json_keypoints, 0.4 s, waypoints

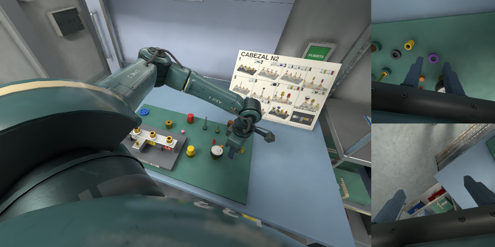R 358 -214 330, 0 0 -100, 0 100 0, 110. L 459 189 49, 0 1 -100, -99 -14 0, 37. Base. Head 47 46. Camera 84 59 563, 47 51 -72, 73 -68 0
{"right": {"points": [357.5, -213.7, 450.2, 357.5, -278.7, 330.2, 357.5, -148.7, 330.2]}, "left": {"points": [458.6, 187.6, 168.6, 430.5, 184.7, 48.6, 486.8, 192.6, 48.7]}, "base": [0.0, 0.0, 0.000], "head": [0.823, 0.799]}

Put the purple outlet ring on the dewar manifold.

{"right": {"points": [357.6, -213.8, 450.1, 357.6, -278.7, 330.1, 357.6, -148.7, 330.2]}, "left": {"points": [457.8, 187.2, 143.2, 429.6, 184.3, 23.2, 485.9, 192.2, 23.2]}, "base": [0.1, 0.0, 0.000]}
